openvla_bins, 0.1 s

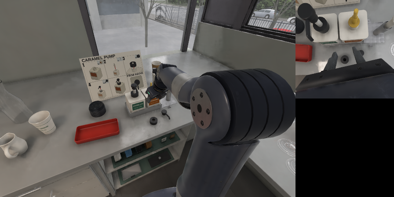R 29 0 689, -21 45 87, 81 -42 41, 50. Base. Head -10 40. Camera 590, 0 -77 -64

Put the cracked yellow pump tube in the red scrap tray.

128 120 132 137 128 138 106 128 128 128 128 128
